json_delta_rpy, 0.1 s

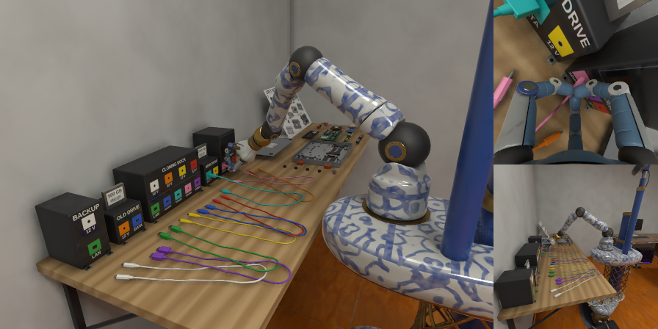R 680 -231 42, 75 -1 -66, 32 -87 37, 4, tips 0 -12 132, 5 3 130, -10 5 132. Base. Camera 42 841 494, 43 -83 -34, -89 -45 -4

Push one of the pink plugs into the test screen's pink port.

{"arm": {"position": {"x": -4.4, "y": 0.4, "z": 0.0}, "grip": 0.00, "thumb": {"thumb_x": 0.0, "thumb_y": -3.4, "thumb_z": 0.9}, "index": {"index_x": 1.6, "index_y": 1.9, "index_z": -0.4}, "middle": {"middle_x": -2.8, "middle_y": 1.9, "middle_z": 0.1}}}
